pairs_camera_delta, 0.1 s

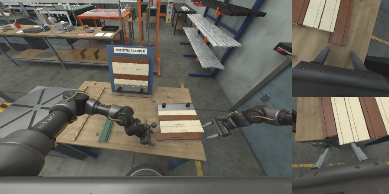R 420 240 670, -55 56 62, -3 -75 66, 68. L 46 271 642, 52 55 65, 3 75 -66, 68. Base. Head 0 49. Camera 678, 0 -66 -75

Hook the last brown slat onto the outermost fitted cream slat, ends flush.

R: position x=+0 y=+0 z=+0 | L: position x=+10 y=+10 z=-9 | base forward=+0 left=+0 turn_left=+0.0
